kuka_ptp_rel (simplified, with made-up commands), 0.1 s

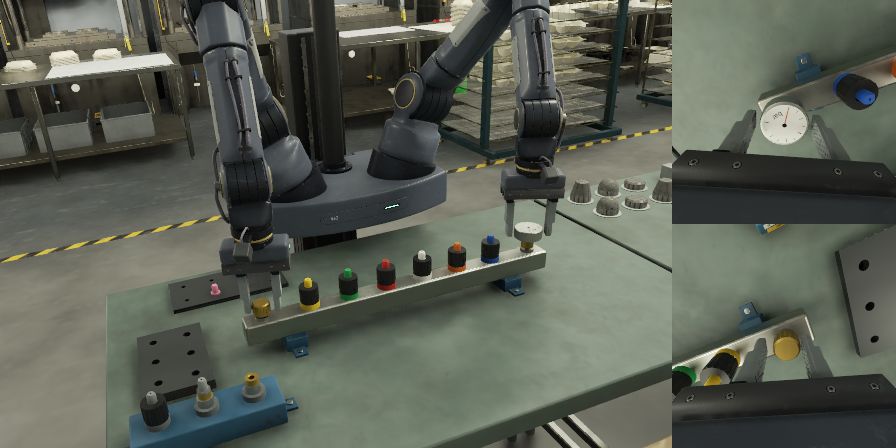R joints -4 35 -24 110 -11 32 11, 422 -301 913, 0 0 -100, -29 -96 0, 40. L joints 13 32 8 113 -39 40 1, 418 247 932, 0 -1 -100, -42 -91 1, 64. Torso joints 586. Base. Camera 1267 -440 1437, -86 29 -41, 34 94 -7

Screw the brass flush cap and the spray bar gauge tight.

R: PTP_REL {A1 2.40, A2 -0.39, A3 3.01, A4 -0.16, A5 -3.11, A6 0.46, A7 -9.12}
L: PTP_REL {A1 -2.44, A2 0.08, A3 -3.02, A4 -0.02, A5 2.16, A6 -0.83, A7 10.63}
